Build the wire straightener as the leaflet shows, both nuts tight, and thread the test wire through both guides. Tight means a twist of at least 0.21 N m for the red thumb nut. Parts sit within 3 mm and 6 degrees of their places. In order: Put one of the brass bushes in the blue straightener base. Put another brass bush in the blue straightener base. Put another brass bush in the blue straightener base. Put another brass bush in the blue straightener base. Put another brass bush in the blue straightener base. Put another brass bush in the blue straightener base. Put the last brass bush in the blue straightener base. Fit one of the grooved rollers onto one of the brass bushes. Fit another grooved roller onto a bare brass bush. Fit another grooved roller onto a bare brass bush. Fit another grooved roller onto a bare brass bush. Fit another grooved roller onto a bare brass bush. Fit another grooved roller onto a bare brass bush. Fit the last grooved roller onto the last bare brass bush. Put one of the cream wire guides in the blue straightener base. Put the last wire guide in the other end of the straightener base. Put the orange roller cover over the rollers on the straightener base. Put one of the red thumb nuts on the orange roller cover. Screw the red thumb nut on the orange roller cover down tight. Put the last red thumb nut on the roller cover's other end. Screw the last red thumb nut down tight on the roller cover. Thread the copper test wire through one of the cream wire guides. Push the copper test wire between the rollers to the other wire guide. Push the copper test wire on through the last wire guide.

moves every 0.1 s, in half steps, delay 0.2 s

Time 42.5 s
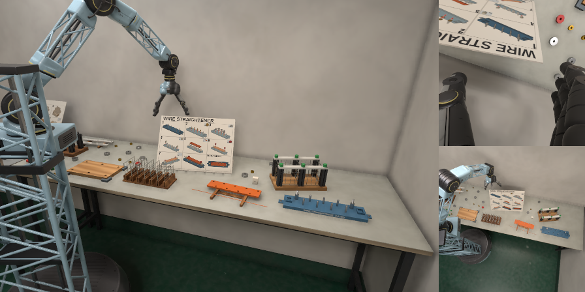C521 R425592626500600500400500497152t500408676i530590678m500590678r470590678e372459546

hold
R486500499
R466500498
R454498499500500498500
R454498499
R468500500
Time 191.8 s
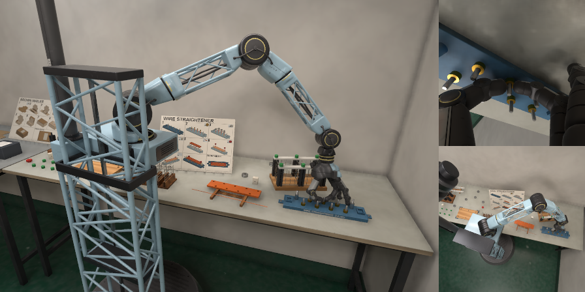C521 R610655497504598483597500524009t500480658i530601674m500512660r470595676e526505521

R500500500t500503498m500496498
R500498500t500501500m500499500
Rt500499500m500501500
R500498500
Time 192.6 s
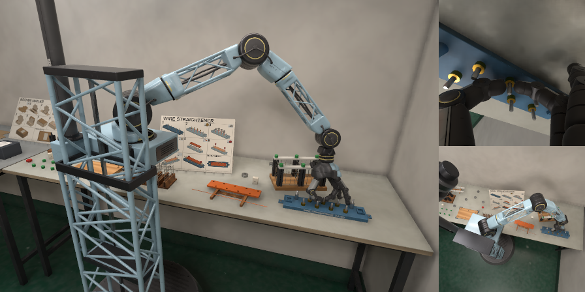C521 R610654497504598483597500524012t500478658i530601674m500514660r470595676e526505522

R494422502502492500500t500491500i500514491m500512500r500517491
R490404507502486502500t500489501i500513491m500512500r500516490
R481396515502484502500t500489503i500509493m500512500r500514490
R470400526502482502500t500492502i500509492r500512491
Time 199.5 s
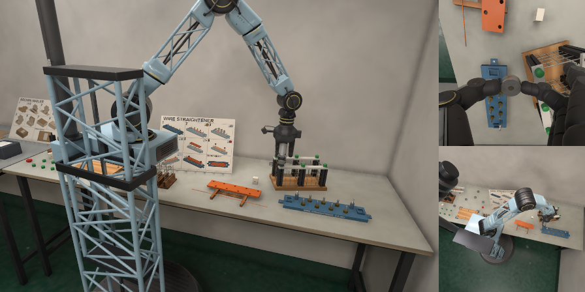C521 R570619515499600500529500596028t500472657i530595676m500523660r470603673e496462503

R565500418500500498500
R561508422
R543542445
R522578473
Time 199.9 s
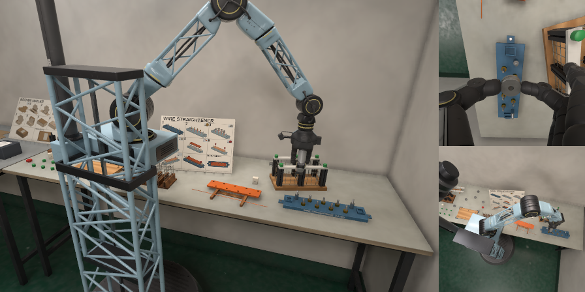C521 R584620497500600500529500596028t500472657i530595676m500523660r470603673e504468494

R509594491
R502592498
R496574502
R496552504
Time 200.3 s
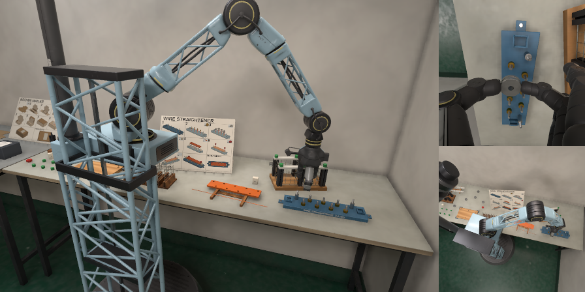C521 R587636493499600500529500596028t500472657i530595676m500523660r470603673e512477492

R498526502500498498500
hold
hold
hold
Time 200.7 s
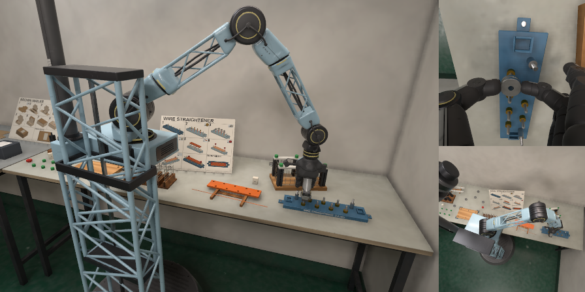C521 R587646493500600500528500596028t500472657i530595676m500523660r470603673e517484492

R498508502
R498518502
R498526500
R500526500
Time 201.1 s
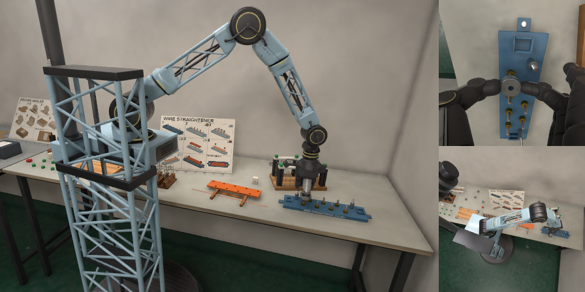C521 R587648494500600500528500596028t500472657i530595676m500523660r470603673e518485492

R500526500
R500526500
R500516500
R500504500
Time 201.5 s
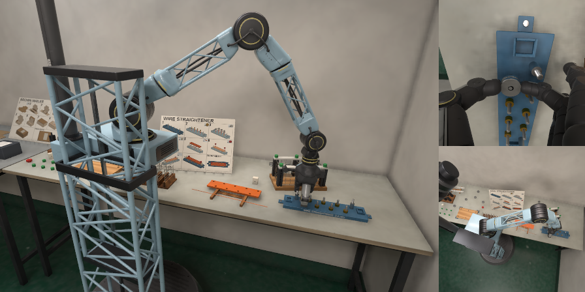C521 R587654493500600500528500596028t500472657i530595676m500523660r470603673e521489492

hold
hold
Rt500503499m500493497r500504498
R498498500t500501500m500498499r500501499
Rt500499500m500501500r500499500
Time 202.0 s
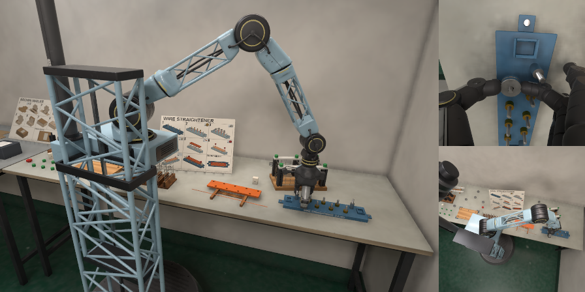C521 R587654493500600500528500596028t500472657i530595676m500523660r470603673e521490492

R500498500
R500496502t500499500
R500490502m500501500r500501500
R500470500t500497500i500504498m500504500r500504498
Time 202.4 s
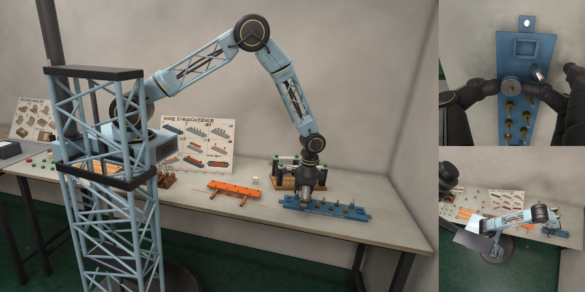C521 R587654493500600500528500596031t500470658i530595676m500525660r470602673e521489492

R500448500t500493500i500512493m500508500r500508495
R498420500t500492502i500517491m500509500r500513491
R496400502t500495501i500519488r500510493
R492392505t500498500i500515489r500513489
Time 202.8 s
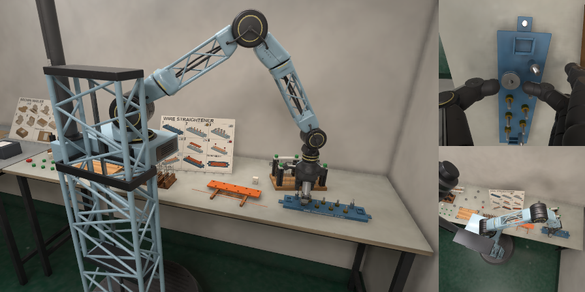C521 R587646494501600500528500596040t500466658i530602672m500530660r470608671e516482492

R488390507t500500499i500506495r500509492
R483390511i500505496r500509492
R475392516r500507494
R467396520i500505496r500507494
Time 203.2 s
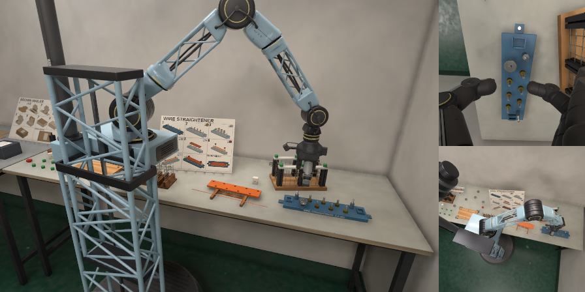C521 R585622495501600500528500596048t500463658i530616665m500535660r470617664e503467492

R460402527i500505496
R450408533i500505496r500504496
R442412538i500505496r500502498
R435422542r500502498
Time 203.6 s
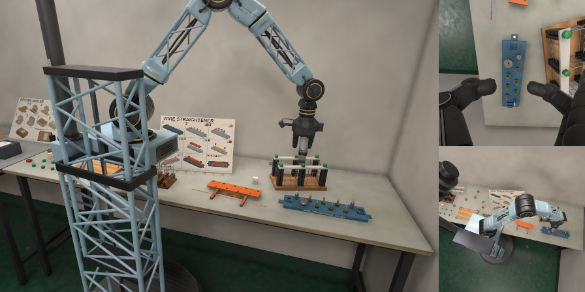C521 R577600500501600500528500596048t500463658i530621661m500535660r470623658e486454495

R427432547
R421442553500502502500i500502498
R417450555
R413460558r500503497
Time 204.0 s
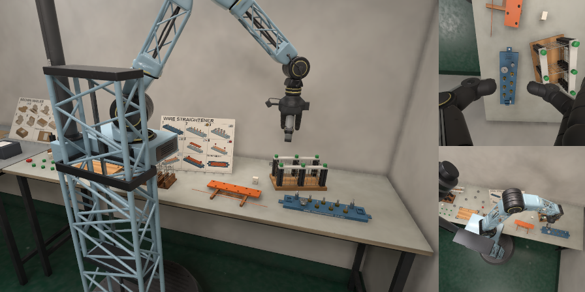C521 R562583509501600500528500596048t500463658i530623659m500535660r470622659e468443498

R410470560i500503497
R408478562
R408484562
R408490562
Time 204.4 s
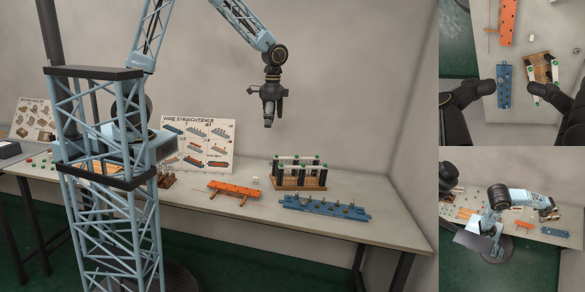C521 R543575522501600500529500596048t500463658i530623659m500535660r470622659e450437499

R408496562
R406498562
R406498562
R406500562
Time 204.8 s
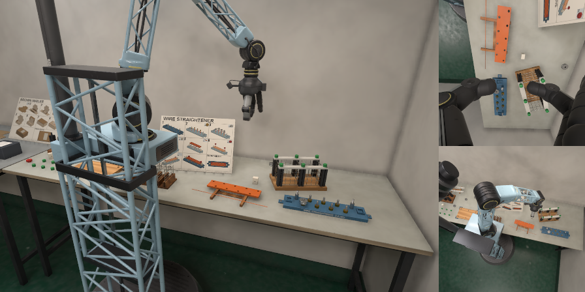C521 R526573533501600500529500596048t500463658i530623659m500535660r470622659e439435500

R408500562
R408500562
R406500560
R404500558502502504500
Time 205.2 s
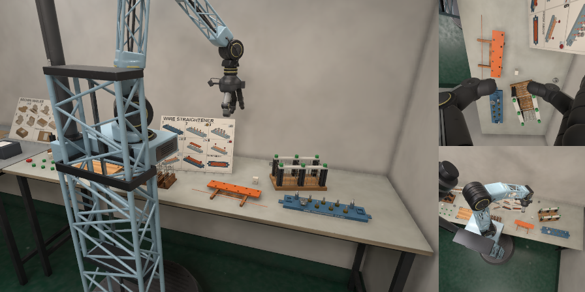C521 R505573547501600499529500596048t500463658i530622659m500535660r470622659e427433499

R403500556
R403500554
R409500550
R444500532
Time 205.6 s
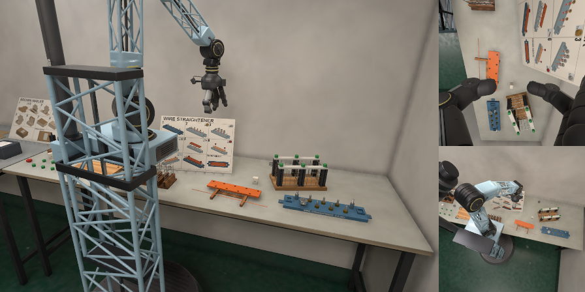C521 R481573561501600500530500595048t500463658i530622659m500535660r470622659e417432496

R481500511
hold
hold
R457500521
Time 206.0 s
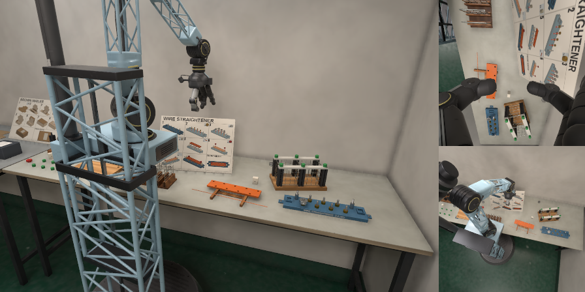C521 R471573566500600500530500595048t500463658i530622659m500535660r470622659e415432495

R415500544
R397500551
R399500549
R401500546
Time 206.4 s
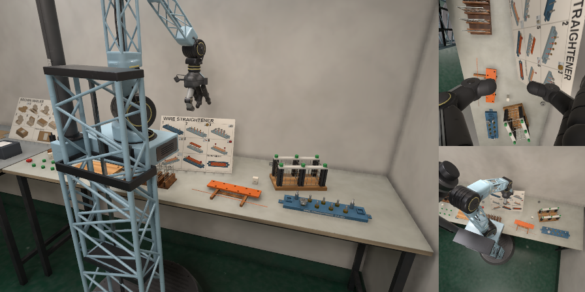C521 R462573571500600500530500595048t500463658i530622659m500535660r470622659e413432495

R397500545
R395500545
R397500545
R397500545
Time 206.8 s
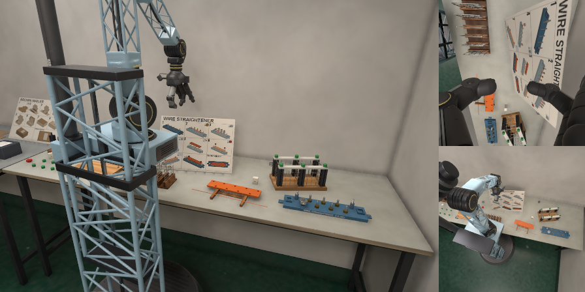C521 R437573582501600499530500595048t500463658i530622659m500535660r470622659e411432496

R395500543
R394500541
R396500541
R394500541
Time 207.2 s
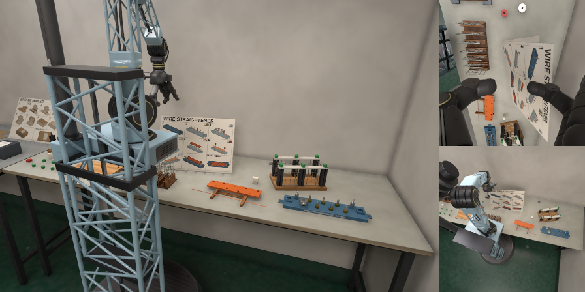C521 R418573590501600499530500595048t500463658i530622659m500535660r470622659e414432500

R394500541e530508556
R394502539502502502500e532512566
R396504539
R394510537500500504500
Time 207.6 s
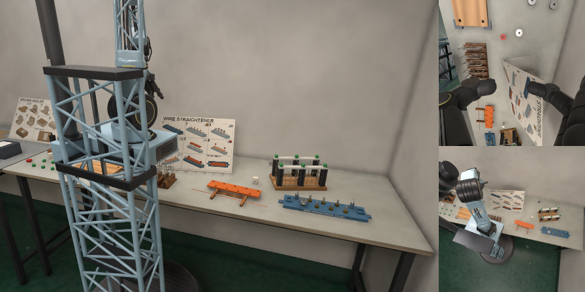C521 R392573600501600500530500595048t500463658i530622659m500535660r470622659e421434514

R394518537
R398524537
R400530536
R402540534
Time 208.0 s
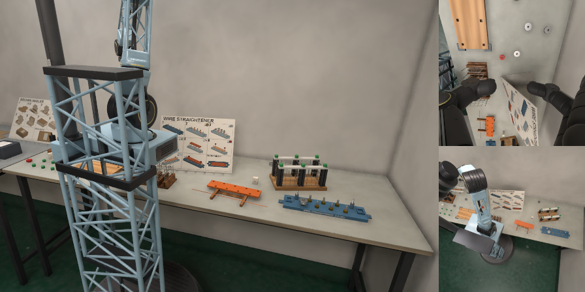C521 R369576608501600499531500595048t500463658i530622659m500535660r470622659e423440535

R408550534
R414558532
R418566529e459550587
R426578527502502502500e455554583
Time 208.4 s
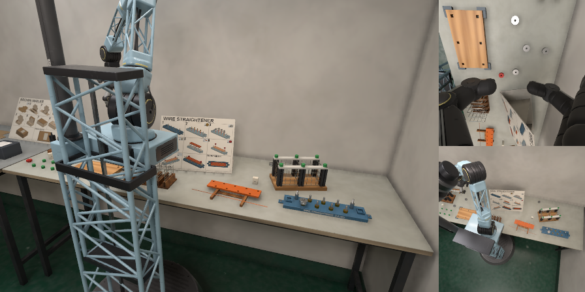C521 R350584614501600499530501595048t500463658i530622659m500535660r470622659e418447550

R436586526e451556575
R447594521e450558567
R457598517e450558559
R469604512e451558555
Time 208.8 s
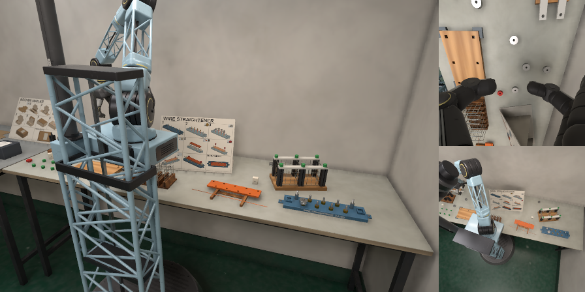C521 R332603621500600499531501595048t500463658i530622659m500535660r470622659e405462573

R477606510e455560551
R484608507e457562547
R490610507e457562543
R496608504e458560539
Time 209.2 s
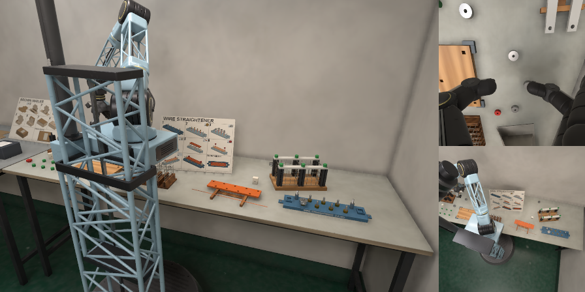C521 R325626623500600499531501595048t500463658i530622659m500535660r470622659e395476585

R500602502e460558533
R502580502e469546524
R502556500e479532515
R506528500
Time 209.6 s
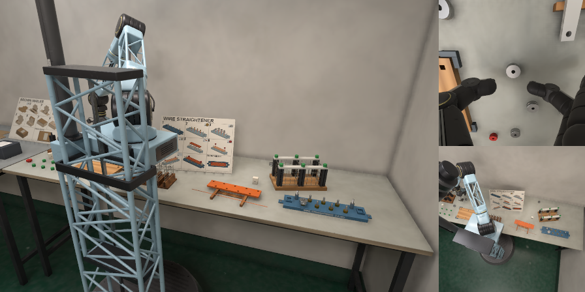C521 R323649624500600499531501595048t500463658i530622659m500535660r470622659e387489593

R504508500
hold
hold
hold
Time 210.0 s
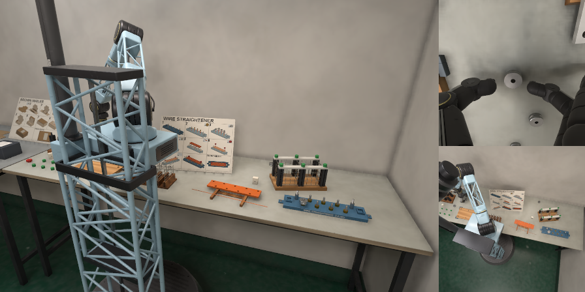C521 R324654624500600500531500595048t500463658i530622659m500535660r470622659e385492594

hold
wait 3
R502514500t500503500i500502498m500497500r500503497
R502528502t500504500m500495500
R502532502t500504500
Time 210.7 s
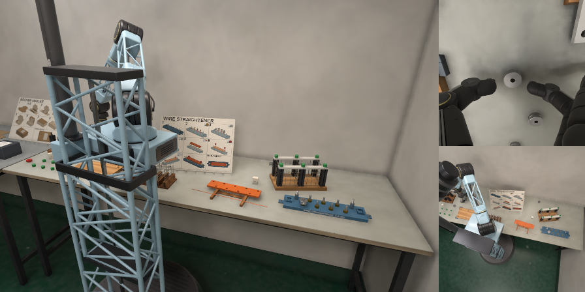C521 R324654624500600500531500595048t500463658i530622659m500535660r470622659e385492594

R502524502t500503500m500495500r500503497
R502512500t500506500m500495500
Rm500495500
R500500500m500495500
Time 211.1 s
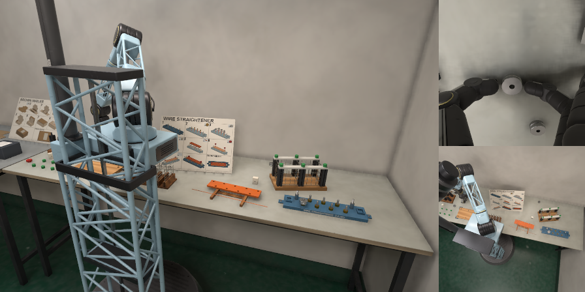C521 R324660624500600500531500595039t500467658i530621660m500529660r470621660e383495596

Rt500503500m500495500
Rt500499499m500498499r500503497
Rt500501498i500500499m500495497r500501499
Rt500503497i500495504m500493496r500496503
Rt500504498i500493506m500494497r500493506
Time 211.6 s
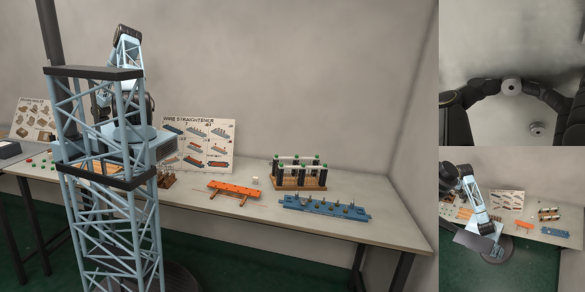C521 R324660624500600500531500595031t500471658i530621660m500525660r470620661e383495596

Rt500505499i500492506m500493498r500492506
R500500498i500493505r500493505
R500488498i500493505r500493505
R500476496t500505498i500493505m500492497r500492505
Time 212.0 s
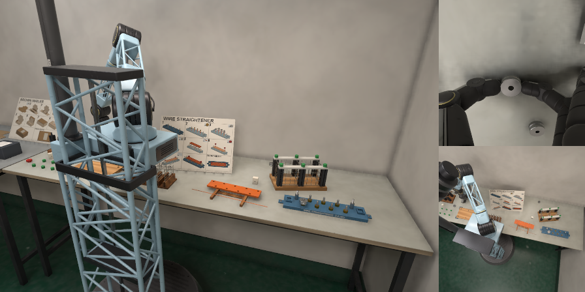C521 R324660625500600501531499595029t500471657i530616665m500524659r470616664e382495595

R500482498i500494504r500493505
Rr500494504
R500498500
Ri500498501r500500499
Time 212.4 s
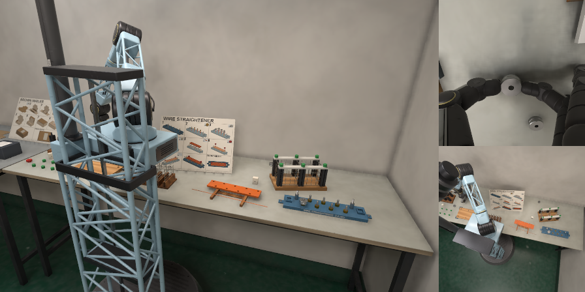C521 R324657624500600500531500595029t500472657i530607671m500524660r470608670e384493594

Ri500498501r500500499
Rt500505499i500497501r500498501
R500480500i500497502r500494503
R502442500i500496502r500494503e525464484
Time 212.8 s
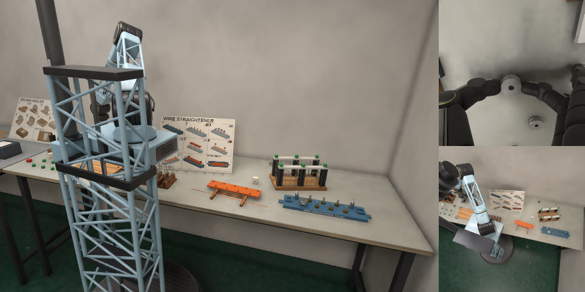C521 R324657624500600500531500595029t500472657i530605672m500524660r470605672e384493594

R506408498e538444474
R512394495i500498501r500496502e544436465
R516392495i500498501r500496502e547434459
R520392493e549434455
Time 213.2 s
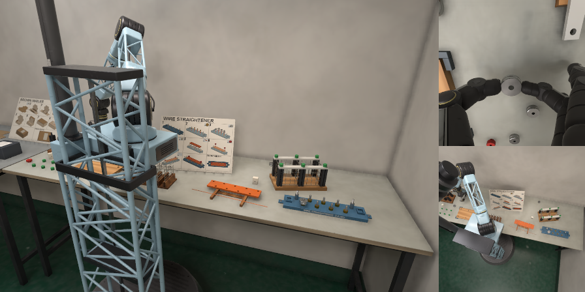C521 R325643624500600500531500595029t500472658i530600674m500524660r470599675e391482589

R529392490e551434451
R539396485e555436446
R549400483e556438442
R559406480e558440436
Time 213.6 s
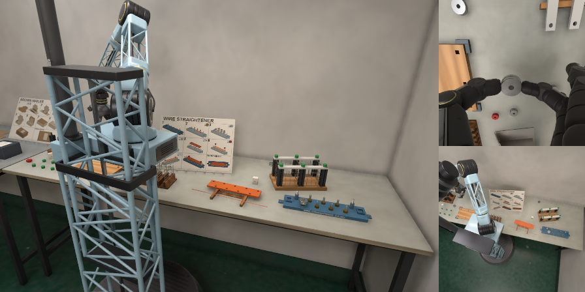C521 R330619622500600501531499595029t500472658i530599675m500524660r470595676e402467577

R569414476e558442432
R576424473e556446428
R584434471e553450422
R590444468498498498500e549454419
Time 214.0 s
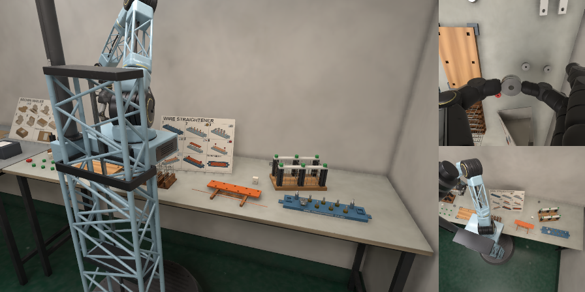C521 R343600617499600501531499595029t500472658i530599675m500524660r470595676e415453561

R596452466e545456417
R600460464
R602468463
R600476466
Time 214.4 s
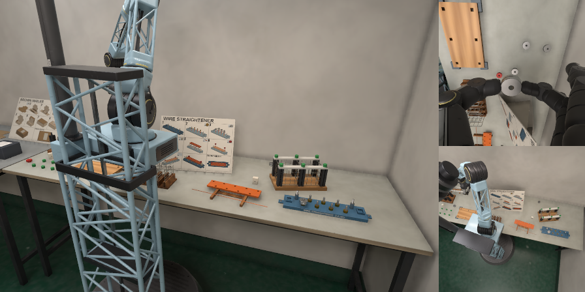C521 R363588610500600501530499595029t500472658i530599675m500524660r470595676e424443542

R602484465
R604490463
R606492461
R606494463
